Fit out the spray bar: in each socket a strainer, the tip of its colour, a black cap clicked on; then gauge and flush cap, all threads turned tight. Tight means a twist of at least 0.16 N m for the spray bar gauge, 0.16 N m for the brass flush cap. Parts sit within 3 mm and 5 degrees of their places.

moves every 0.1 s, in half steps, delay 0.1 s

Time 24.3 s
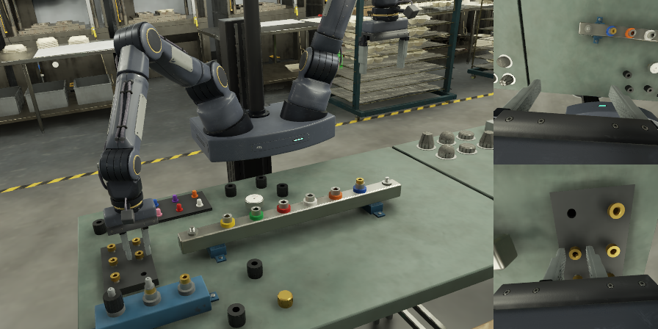C524 R423648455500600500407500464033e428536512 L583567538500600500406500465110e581497615

hold
R502498502500500500478
hold
hold
hold
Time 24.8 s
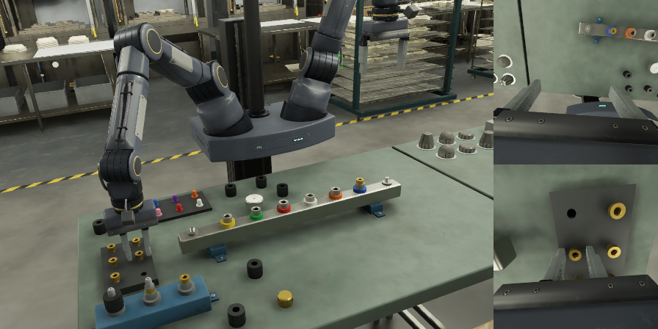C524 R423649455500600500407500464030e428536512 L584567538500600500406500465110e581497615

hold
hold
R500494502
R500480502
R503462503
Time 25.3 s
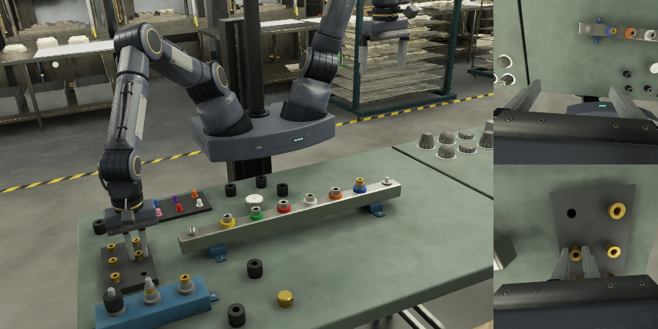C524 R423648455500600500407500464019e428536512 L583567538500600500406500465110e581497615

R513440507
R528426512
R553424520
R574434526
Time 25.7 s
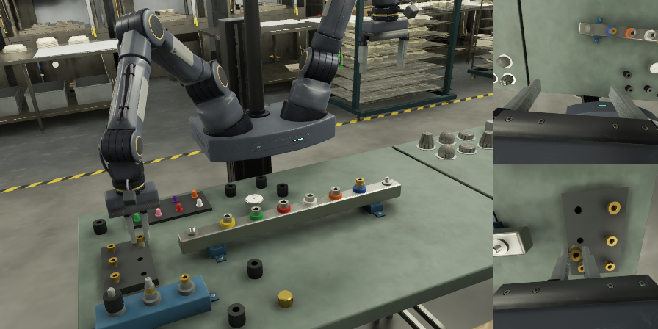C524 R427636456500600499407500464019e430528516 L583567538500600500406500465110e581497615

R589446532
R597454535
R599462536
R601468536
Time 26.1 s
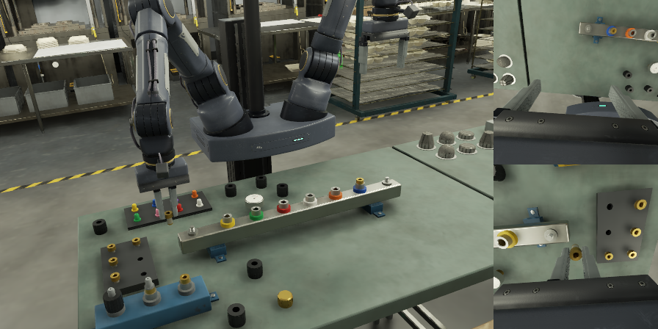C524 R443626462500600499407500464019e437518523 L584567538500600500406500465110e581497615

R601474536
R603478537
R604480537e533486509
R604482537
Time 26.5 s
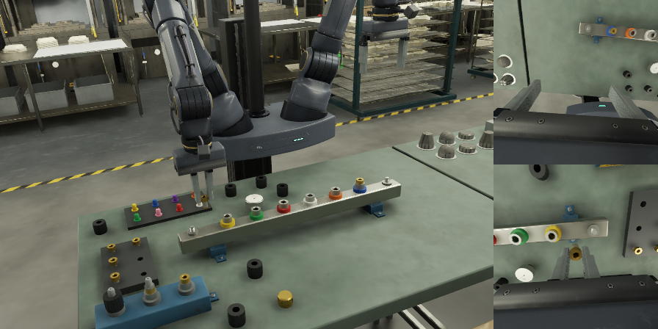C524 R466620470500600500407500464019e445512527 L584567538500600500406500465110e581497615

R601486536
R603488537
R604490537
R604490537
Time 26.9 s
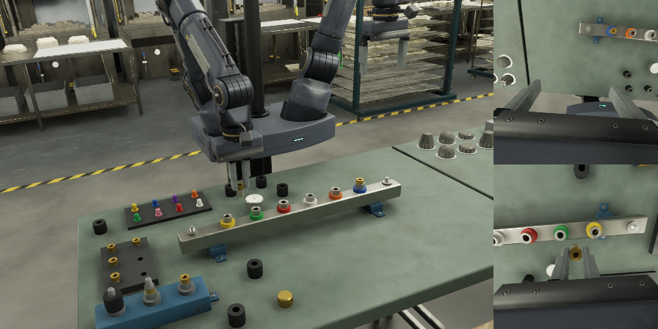C524 R487618477500600500407500464019e453510528 L584567538500600500406500465110e581497615

R606492538
R604494537
R603496537
R602498539
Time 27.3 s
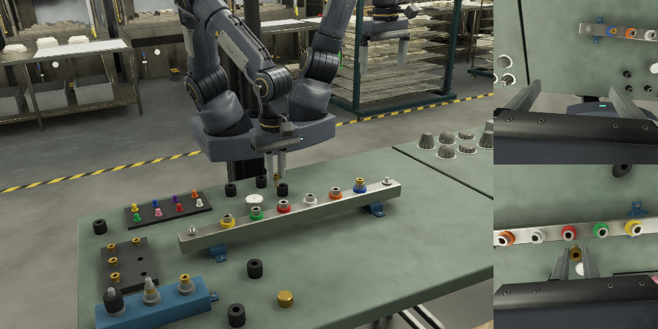C524 R509616484500600500407500464019e464510528 L584567538500600500406500465110e581497615

R603500537
R603502537
R595504533
R581504530
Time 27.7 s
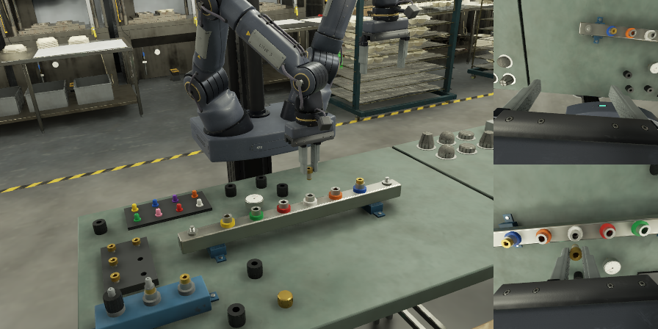C524 R530617492500600500407500464019e477512528 L584567538500600500406500465110e581497615

R566506525
R551508519
R534510514
R521510509
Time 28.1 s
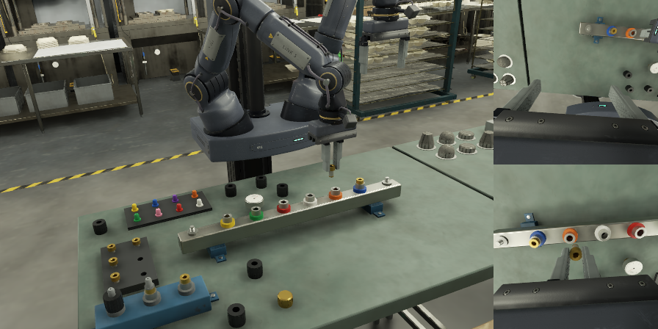C524 R544619496500600500407500464019e487515529 L584567538500600500406500465110e581497615

hold
R502502502
hold
hold
R498514500
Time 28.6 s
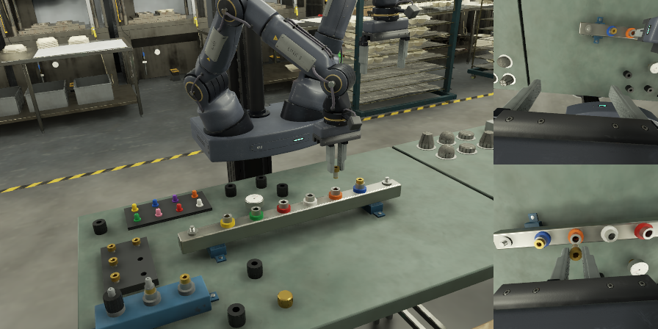C524 R546620497500600500407500464019e490517529 L584567538500600500406500465110e581497615

R498530498
R498536498
R498530500
R498526502
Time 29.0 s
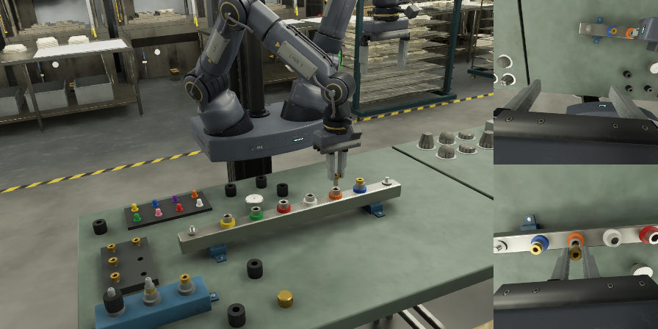C524 R546625496500600500407500464019e491519527 L584567538500600500406500465110e581497615

R498526502
R498522502
R498518502
R498512502
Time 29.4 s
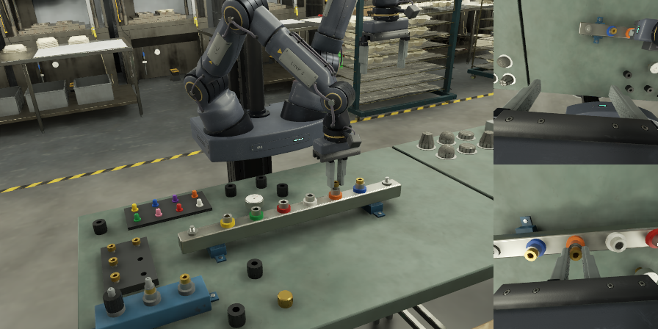C524 R546631496500600500407500464019e493521526 L584567538500600500406500465110e581497615

R498510502
hold
hold
hold
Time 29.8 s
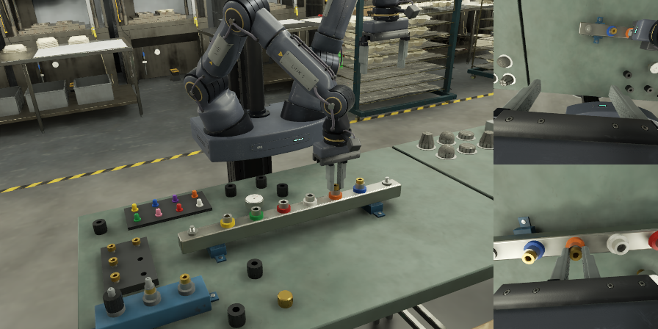C524 R546633496500600500407500464019e494523525 L584567538500600500406500465110e581497615

R498498502500500500514
hold
hold
hold
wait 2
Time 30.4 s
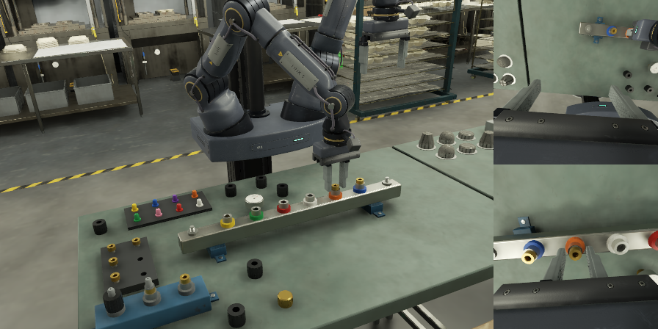C524 R546632496500600500407500464033e494522525 L584567538500600500406500465110e581497615

R500490502
R498472502
R480462498
R447466490
R412478483
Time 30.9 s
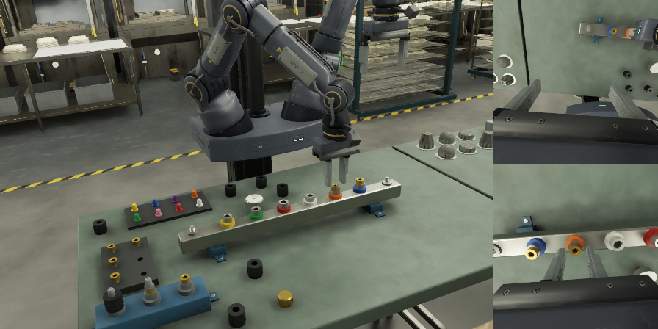C524 R545628496500600500407500464033e492520526 L584567538500600500406500465110e581497615

R394488479
R386494477
R386498477
R384500477e423486495
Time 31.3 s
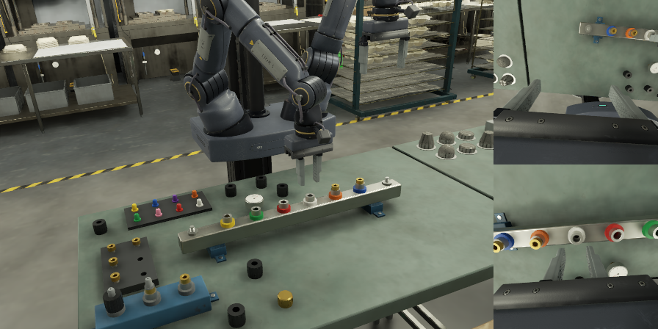C524 R525625492500600500407500464033e478514526 L584567538500600500406500465110e581497615

R386502479
R386502479
R384504477
R384506477500502500500
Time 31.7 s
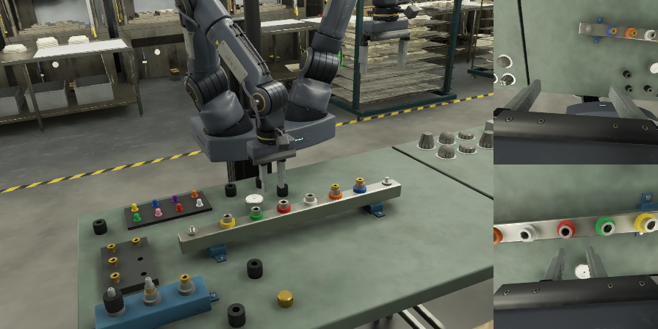C524 R502626487500600500407500464033e463511526 L584567538500600500406500465110e581497615

R386506477
R386506477
R388508480
R388510480
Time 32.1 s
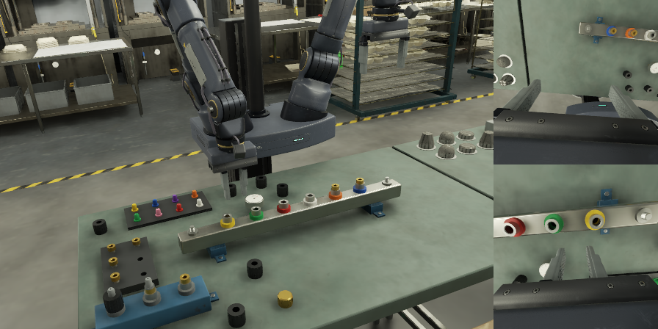C524 R478627482501600500406501465033e450511527 L584567538500600500406500465110e581497615

R390510478
R386512477
R386514477
R390516478
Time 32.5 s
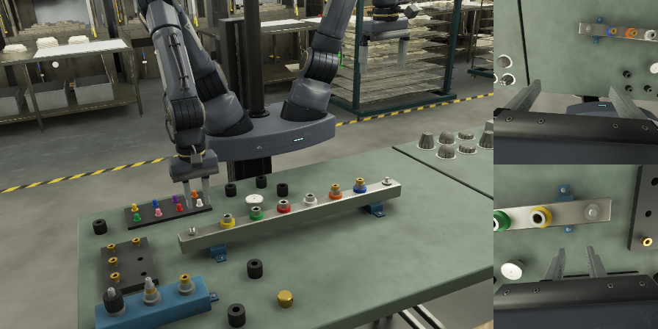C524 R455630477500600500406500465033e440513528 L584567538500600500406500465110e581497615

R388518480
R396520481
R403520483
R423520485
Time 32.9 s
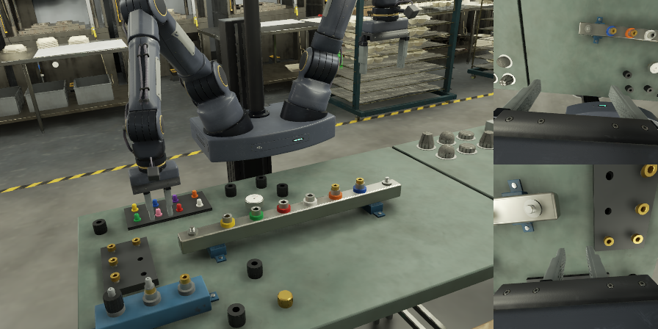C524 R432634473500600500406500465033e430517526 L584567538500600500406500465110e581497615

R441522489
R459522493
R474520496
R488512499
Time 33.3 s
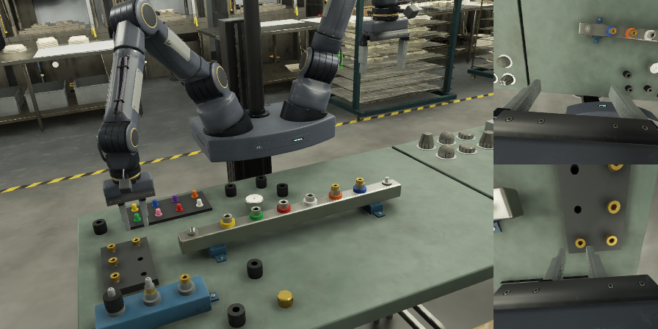C524 R419638470500600500406500465033e425523524 L583567538500600500406500465110e581497615

R496506501
hold
hold
hold
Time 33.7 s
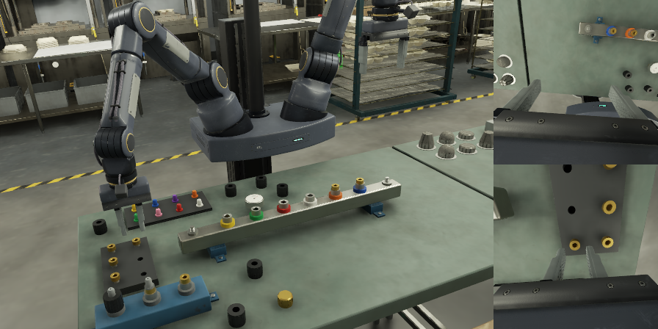C524 R417640470500600500406500465033e424524523 L583567538500600500406500465110e581497615

hold
R502496502
R503496503
R505496503
R503498503
hold
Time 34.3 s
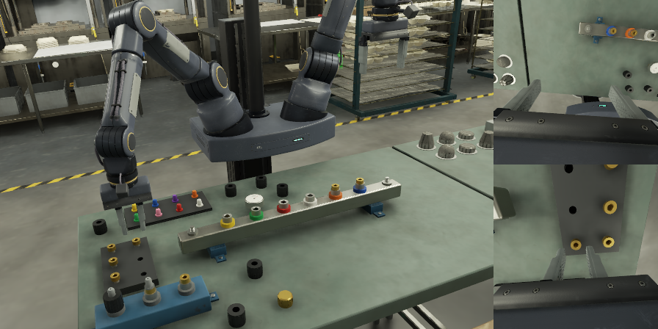C524 R418640470500600500406500465033e424524523 L583567538500600500406500465110e581497615

hold
R500512502
R500526500
R498532500
R500532500
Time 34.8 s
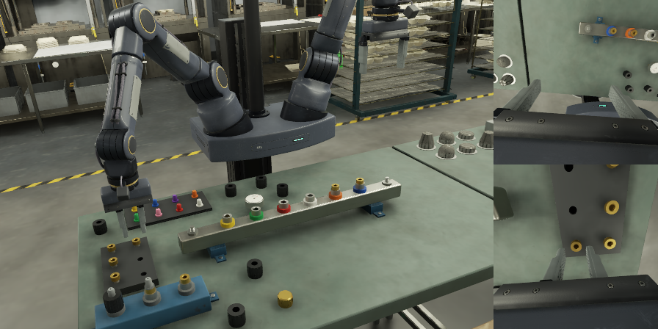C524 R418643470500600500406500465033e424526522 L584567538500600500406500465110e581497615

R500524502
R502516502
hold
R502500502
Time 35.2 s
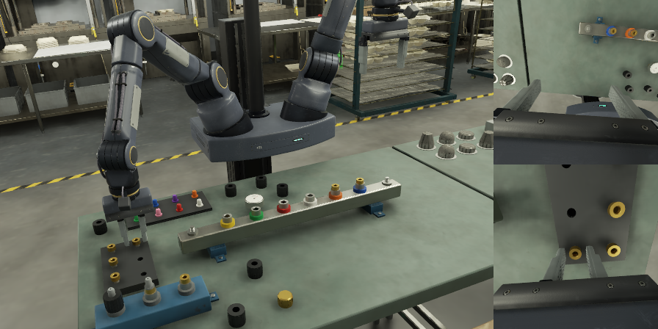C524 R418648469500600500406500465033e424529519 L583567538500600500406500465110e581497615

R502498502500500500478
hold
hold
hold
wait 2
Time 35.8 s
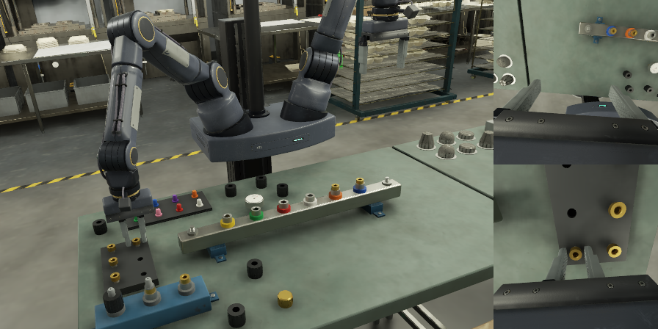C524 R418648469500600500406500465020e424529519 L584567538500600500406500465110e581497615

R500496502
R500480502
R503462503
R515438505
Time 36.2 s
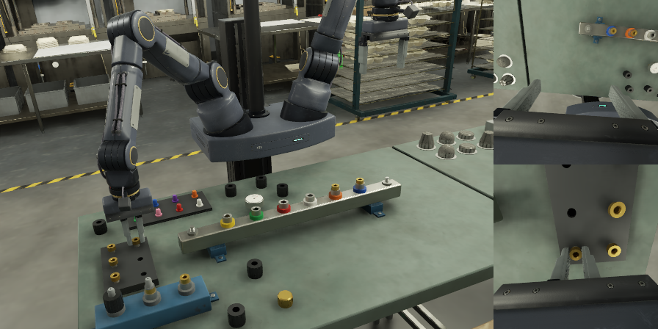C524 R418647469500600500406500465019e424529519 L583567538500600500406500465110e581497615

R533426509
R561424513
R584436516
R600448520
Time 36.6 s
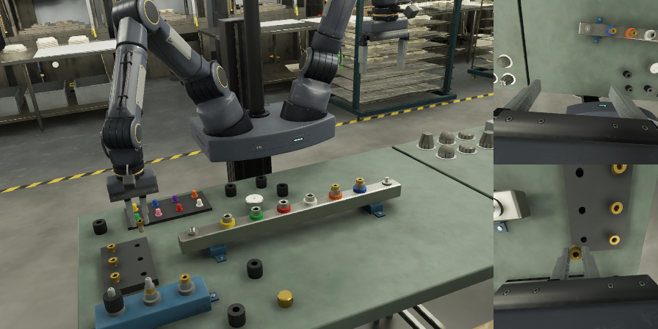C524 R424634471500600500406500465019e428519526 L583567538500600500406500465110e581497615

R606456521
R607466524
R608472522
R612478522
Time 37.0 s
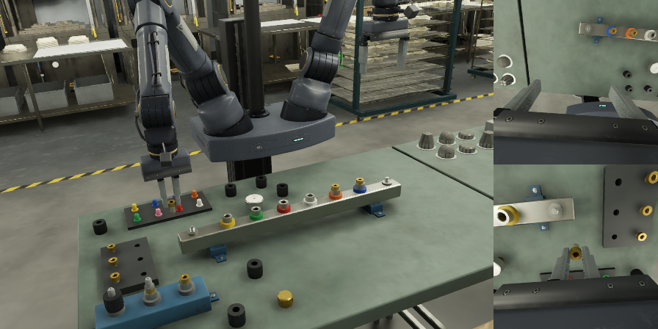C524 R445625474500600500406500465019e436512530 L584567538500600500406500465110e581497615

R612480522e534490501
R612482522
R612484522
R610488522
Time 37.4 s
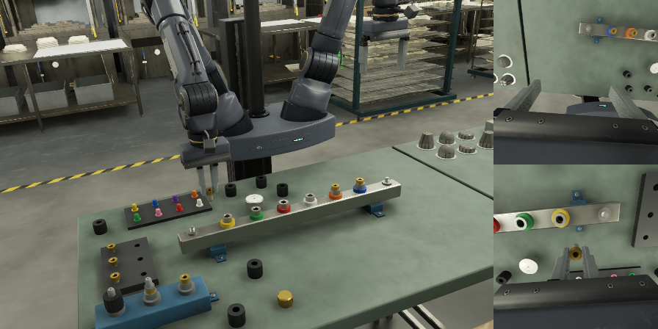C524 R469621479500600500406500465019e444509531 L584567538500600500406500465110e581497615

R614490523
R612492522
R612494522500500500500
R612496522
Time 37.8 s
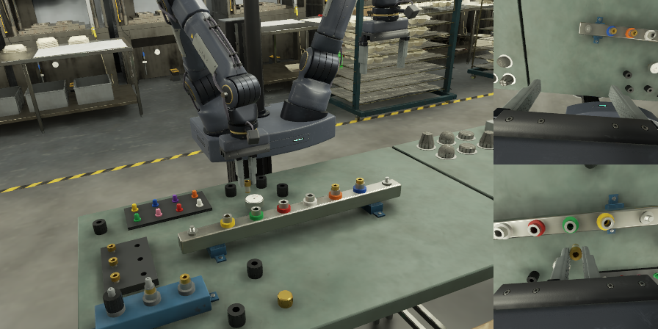C524 R492619483500600500406500465019e455509529 L584567538500600500406500465110e581497615

R612496522
R600498522
R588500519
R570502515
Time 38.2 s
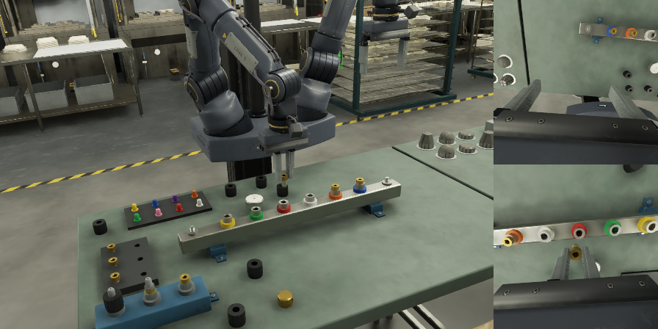C524 R514618487500600500406500465019e468511527 L584567538500600500406500465110e581497615

R559504513
R541506509
R525506506
hold
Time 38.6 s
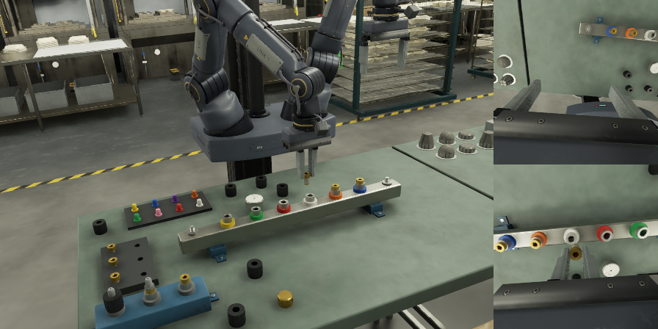C524 R527619490500600500406500465019e476514526 L584567538500600500406500465110e581497615

R502500502
hold
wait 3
R496500501
hold
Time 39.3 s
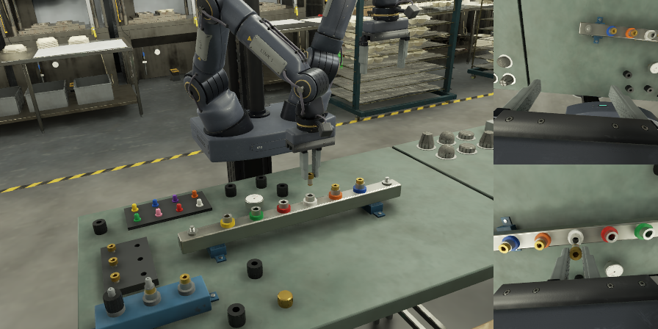C524 R528620490500600500406500465019e477514526 L584567538500600500406500465110e581497615

hold
hold
R500514502
R500528502
R500534502
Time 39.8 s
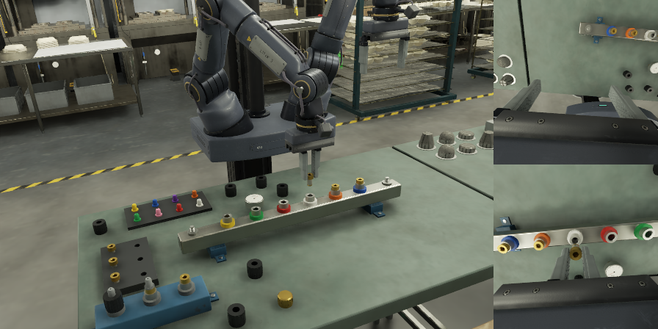C524 R528621490500600500406500465019e478515526 L584567538500600500406500465110e581497615

R500528500
R498526502498500500500
R498526502
R498522502
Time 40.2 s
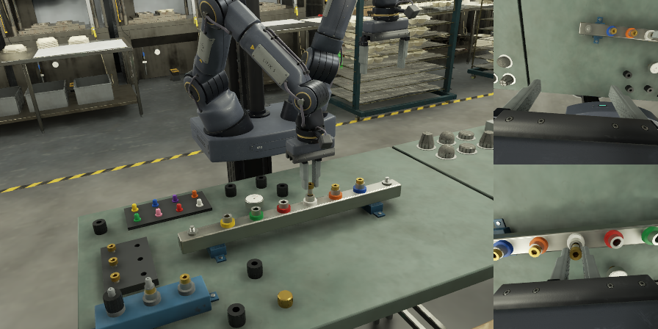C524 R528628490500600500406500465019e480517523 L584567538500600500406500465110e581497615

R498520500
R498514500
R500508502
R500502502
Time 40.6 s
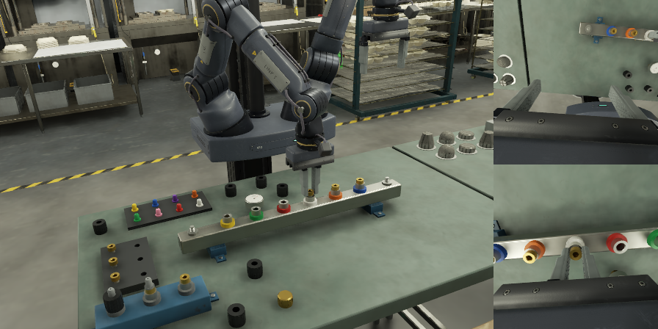C524 R528632489500600500406500465019e482519522 L584567538500600500406500465110e581497615

hold
hold
R498498502500500500514
hold
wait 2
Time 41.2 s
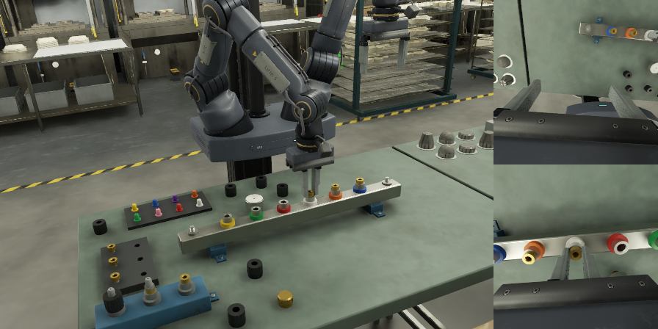C524 R528632490500600500406500465021e482519522 L584567538500600500406500465110e581497615

hold
hold
R500496502
R500482502
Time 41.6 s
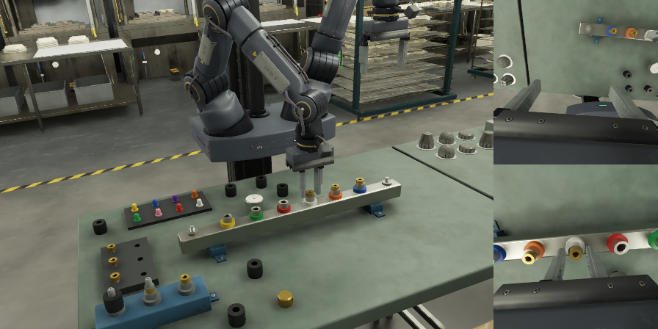C524 R528632490500600500406500465033e482519522 L584567538500600500406500465110e581497615

R494466499
R468464487
R439470472
R412484460
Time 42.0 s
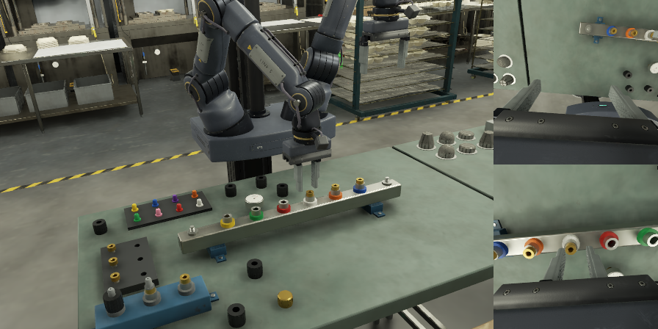C524 R525627488500600499406500465033e479517523 L584567538500600500406500465110e581497615

R399490455
R395496455e431500487
R399498455
R399502455
